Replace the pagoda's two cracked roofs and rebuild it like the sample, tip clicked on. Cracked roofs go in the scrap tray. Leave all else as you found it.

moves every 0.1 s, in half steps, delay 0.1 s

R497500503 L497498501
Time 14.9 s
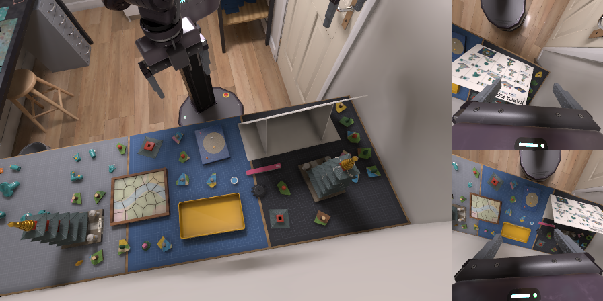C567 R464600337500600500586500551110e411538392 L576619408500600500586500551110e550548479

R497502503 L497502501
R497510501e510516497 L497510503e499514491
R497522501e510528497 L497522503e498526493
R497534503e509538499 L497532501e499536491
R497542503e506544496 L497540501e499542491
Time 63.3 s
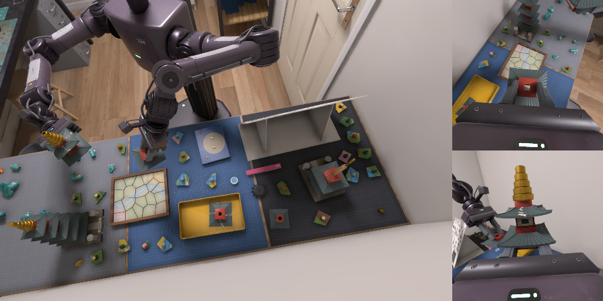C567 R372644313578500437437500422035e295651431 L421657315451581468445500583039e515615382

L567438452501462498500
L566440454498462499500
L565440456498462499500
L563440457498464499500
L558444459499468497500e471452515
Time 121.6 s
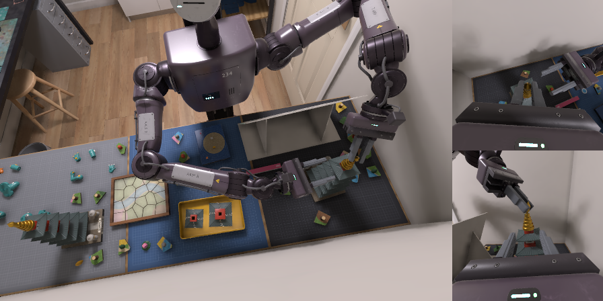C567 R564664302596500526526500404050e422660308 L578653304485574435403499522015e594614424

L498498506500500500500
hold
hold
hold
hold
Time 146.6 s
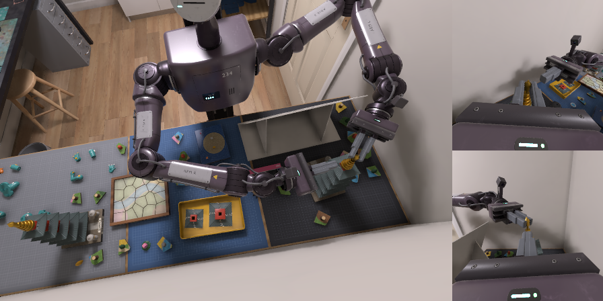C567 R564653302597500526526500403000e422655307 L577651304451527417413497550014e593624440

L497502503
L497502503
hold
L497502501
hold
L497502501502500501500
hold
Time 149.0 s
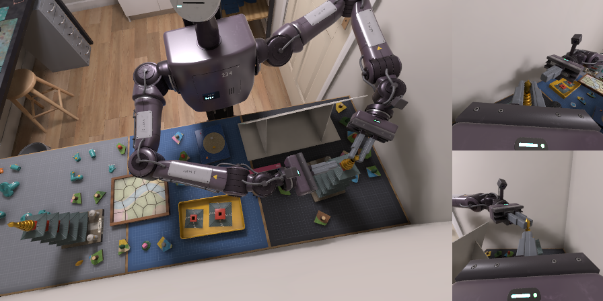C567 R564653302597500526526500403000e422655307 L577652304451526417413496550014e593625439

R514480503
R526468505 L499500504
R533462504
R536466507
R531476507 L497500503
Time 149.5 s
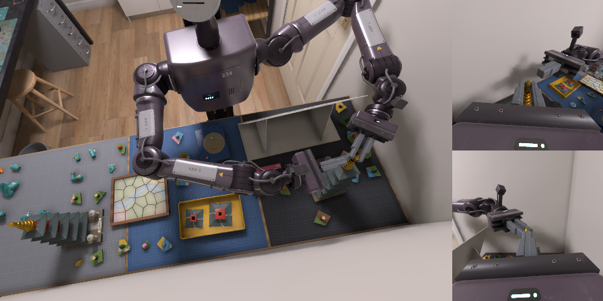C567 R570647302597500526526500403000e428652307 L577652304451526417413496550014e593625439

R529486509
R527494508
R523500508
R518500509
R509498505
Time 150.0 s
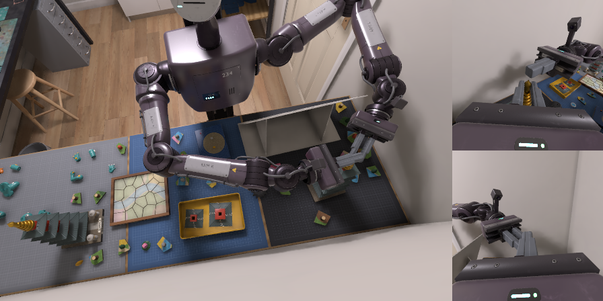C567 R579644304597500526526500403000e437650309 L577652304451526417413496550014e593625439

hold
hold
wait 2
R497502501
R499506502
R499508502
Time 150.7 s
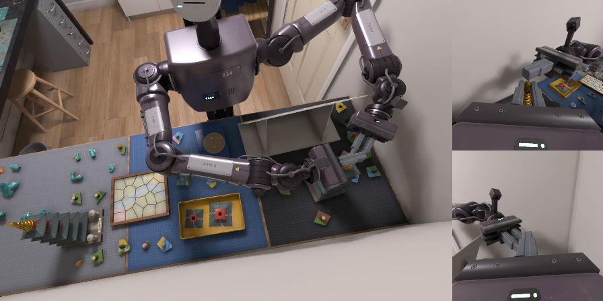C567 R580645304597500526526500403000e438650309 L577652304451526417413496550014e593625440

R499508502 L497502501
R499510502
R499514502
R500518500 L499502502
R500518500 L499502502
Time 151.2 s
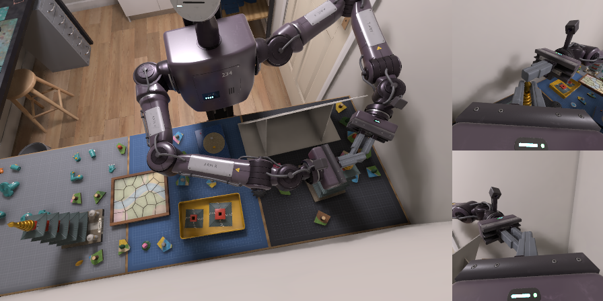C567 R580645304597499526526499403000e438651309 L577652304451527417413496550014e593625439

hold
R502518501500500504500
hold
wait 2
R502522501 L499502502
R502524501
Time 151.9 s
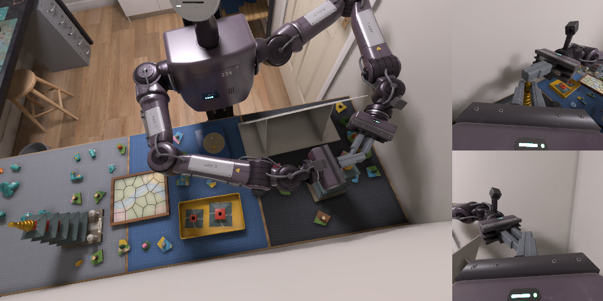C567 R580646304597498526526500403000e439652309 L577652304451527417413496550014e593625439

R503528499 L499502502
R503530499 L499504502
R503530499
R503530499
hold
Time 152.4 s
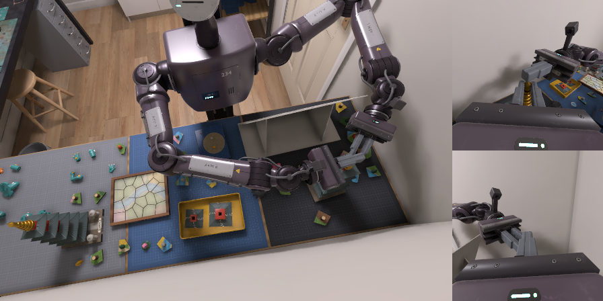C567 R580646304596497526526500403000e439653309 L577653304451527417413496549014e593625439

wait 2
R503530499
R503532499 L499500502
R503534499
R503536497 L501502503
R503536497
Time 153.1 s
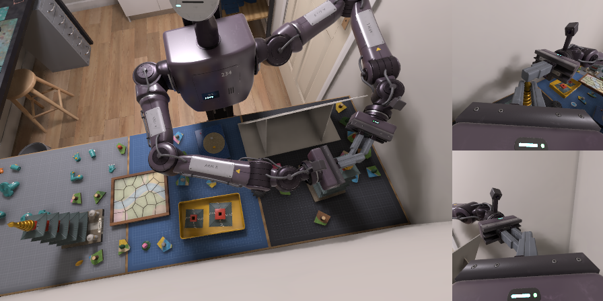C567 R580647304596496526526499403000e439653309 L577653304451527417413496550014e593625439

R503536497
hold
hold
R501528498 L499500502
R501522498 L499498502
R501514498
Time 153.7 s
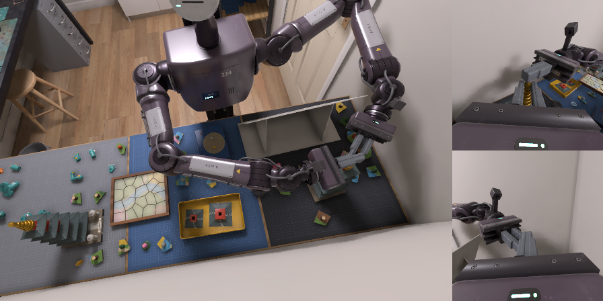C567 R580647304596497526526500403000e439653309 L577654304451527417413496550014e593625439

R498504499 L497498503
R497494501
R494484500 L497496503
R477480498
R459486496 L497494503
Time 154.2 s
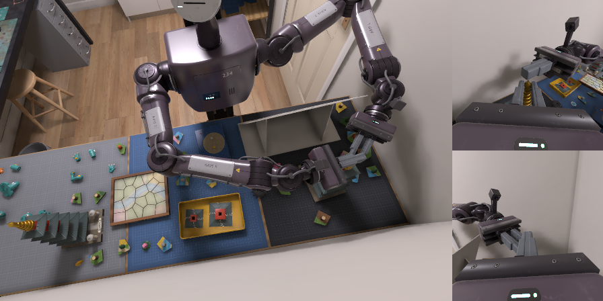C567 R580645304597500526526500403000e438651309 L577654304451527417413496550014e593625439

R438492488
R425496483 L497492503
R421498484
R426498486
R446496491
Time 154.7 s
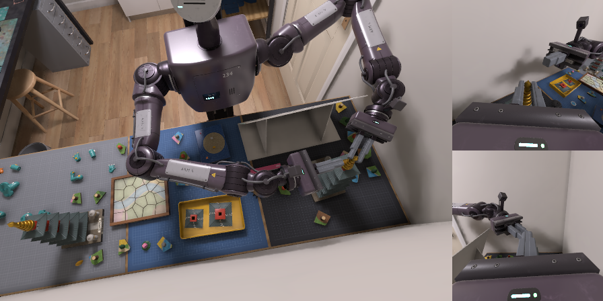C567 R562644299597500525525500403000e422651307 L577654304451528417413496550014e593624439

R465498496
R483498500
hold
hold
hold
R497498503500500500540 L497494503497500501520
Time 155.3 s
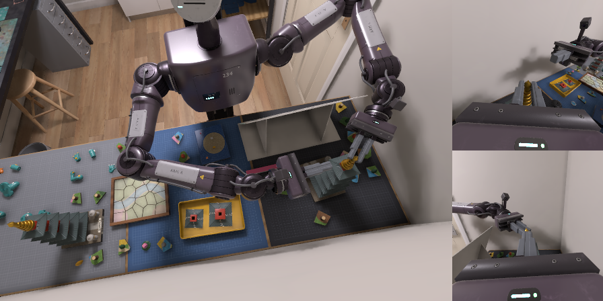C567 R556644298597500526526500403000e415651307 L577654304451528417413496550014e593624439

R497498503500500500540 L497496501
R497498503498500499540
R495498502498500499540
R497500501500500500540
L499504504
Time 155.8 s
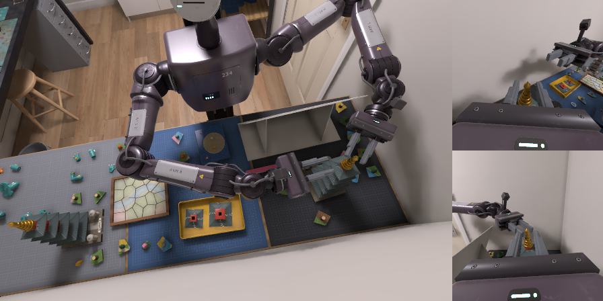C567 R556644298597500526526500403032e415651307 L577653304451527417413496550034e593625439

L502500511
L508494520
L513490528
L519486535
L529482543
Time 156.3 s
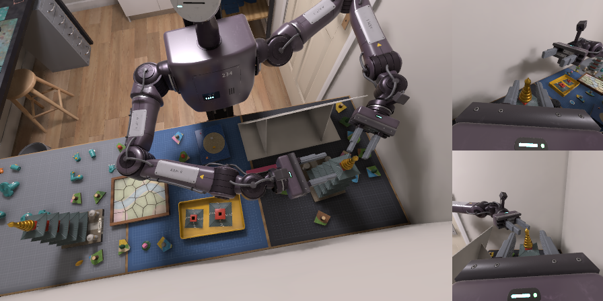C567 R556644298597500526526500403050e415651307 L580652309451527417413496550034e591623442

L538478548
L541476551
L540476549
L529482536
L515488523
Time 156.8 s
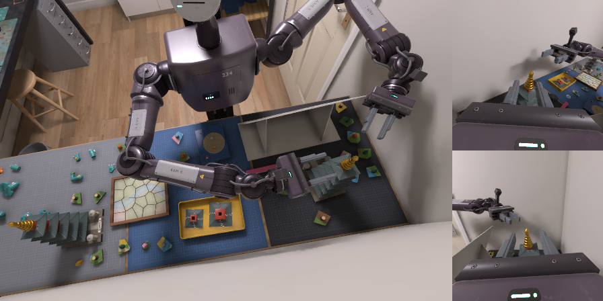C567 R556644298597500526526500403050e415651307 L591646321451527417413496549034e584620450

L505492510
hold
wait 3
L497500501
hold
hold
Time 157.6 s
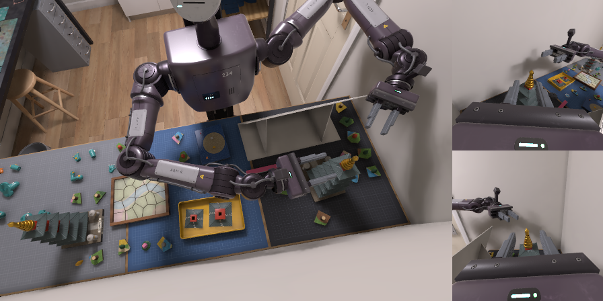C567 R556644298597500526526500403050e415651307 L592645323451527417413496550034e583620452

hold
hold
hold
hold
hold
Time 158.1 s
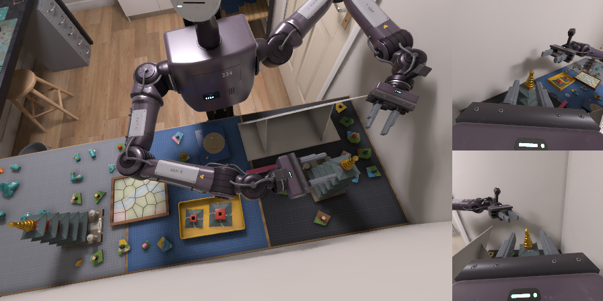C567 R556644298597500526526500403050e415651307 L592645323451527417413496550034e583620452

hold
hold
hold
hold
hold
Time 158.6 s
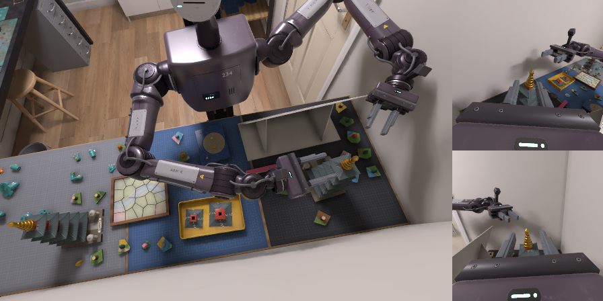C567 R556644298597500526526500403050e415651307 L592645323451527417413496550034e583620452

done
